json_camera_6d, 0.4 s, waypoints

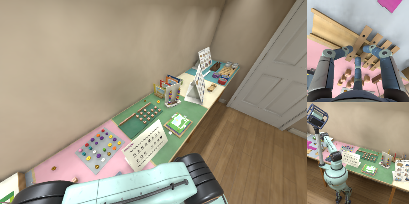R -506 589 388, 0 74 67, -73 -46 50, 29, tips 0 -23 147, 20 12 147, -19 11 147. Base. Camera 741, 0 -74 -67
{"arm": {"position": [-0.506, 0.589, 0.388], "rotation": [-0.681, 0.488, -0.545, -0.732, -0.459, 0.503], "gripper": 0.029, "thumb": [0.000, -0.023, 0.147], "index": [0.020, 0.012, 0.147], "middle": [-0.019, 0.011, 0.147]}, "base": [0.000, 0.000, 0.000]}

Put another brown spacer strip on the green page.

{"arm": {"position": [-0.506, 0.604, 0.400], "rotation": [-0.681, 0.488, -0.545, -0.732, -0.460, 0.503], "gripper": 0.029, "thumb": [0.000, -0.022, 0.147], "index": [0.020, 0.012, 0.147], "middle": [-0.018, 0.011, 0.147]}, "base": [0.000, 0.000, 0.000]}
